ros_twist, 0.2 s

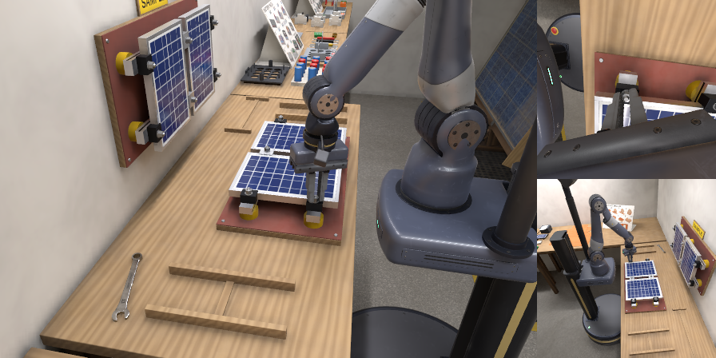R 317 90 92, 0 0 -100, 91 42 0, 12. Base. Camera 258 873 604, 17 -84 -52, -98 -21 1

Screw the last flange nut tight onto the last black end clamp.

twist: {linear: {x: 0.001, y: 0.003, z: 0.000}, angular: {x: 0.00, y: 0.00, z: -0.76}}
gripper: {position: 0.000}
cmd_vel: {linear: {x: 0.000, y: 0.000}, angular: {z: 0.00}}
